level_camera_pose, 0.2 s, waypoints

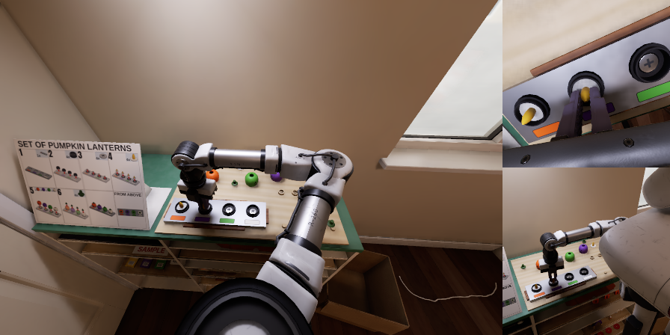R -171 512 355, 0 100 1, 97 0 -24, 12. Base. Camera 1449, 0 68 73, 100 0 0
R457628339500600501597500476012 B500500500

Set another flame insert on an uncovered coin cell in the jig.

R457629339500600501597500476006
